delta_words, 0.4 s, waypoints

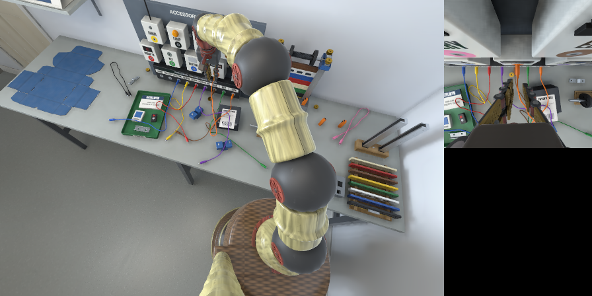R -45 691 710, 5 98 18, 96 0 -27, 22. Base. Camera 909, 0 91 43, 100 0 0

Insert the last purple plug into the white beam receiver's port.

R left 17 down 8 near 88 ccw 26 B500500500
